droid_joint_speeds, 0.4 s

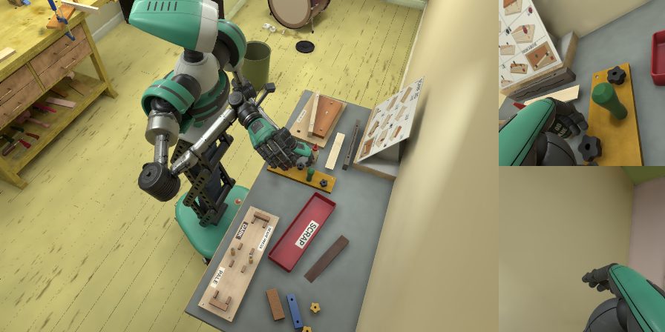R joints 83 66 -56 134 -163 103 -79, 479 -297 610, 81 -14 -57, 32 -71 63, 96, tips 15 -12 123, 21 106 124, 4 106 125, -13 107 122, -28 104 102. L joints 8 12 -36 97 -20 -82 67, 442 110 53, 0 0 -100, -86 -50 0, 45, tips 15 -17 124, 24 -77 125, 6 -77 126, -10 -40 66, -22 -39 60. Torso joints 454. Base. Camera 627 -888 1375, -25 54 -81, 91 42 0

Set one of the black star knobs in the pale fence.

[0.00, 0.00, 0.00, 0.00, 0.00, 0.00, 0.00, 0.00, 0.000, 0.000, 0.000, 0.000, 0.000, 0.000, 0.000, 0.000, 0.000, 0.000, 0.000, 0.000, 0.000, 0.000, 0.000, 0.00, -0.01, 0.00, -0.05, -0.01, 0.05, 0.02, 0.56, 0.000, -0.008, 0.001, 0.000, 0.006, 0.000, 0.000, 0.008, 0.000, 0.000, 0.000, 0.000, 0.000, 0.000, 0.000, 0.000, 0.000, 0.000, 0.000]
